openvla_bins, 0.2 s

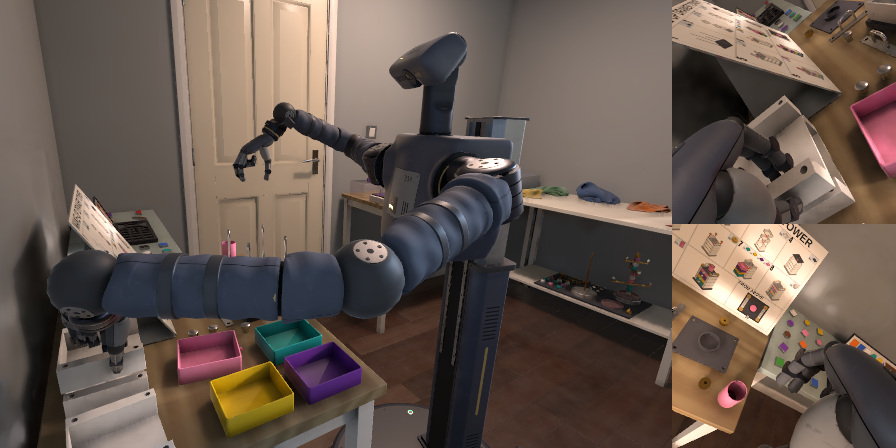R -258 -150 1171, -4 96 26, -89 8 -44, 59, tips 15 10 124, 24 84 125, 6 84 125, -10 40 66, -21 39 60. L -336 205 565, -11 92 37, 54 37 -76, 13, tips 15 -32 124, 24 -59 125, 5 -60 125, -10 -41 58, -21 -40 52. Base. Camera 437, 3 -96 -26

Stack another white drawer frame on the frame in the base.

128 128 128 128 128 128 158 128 128 128 128 128 128 128 128 128 128 128 128 128 128 128 137 105 128 128 128 128 0 128 128 128 128 128 128 128 128 128 128 127 127 128 127 127 128 128 128
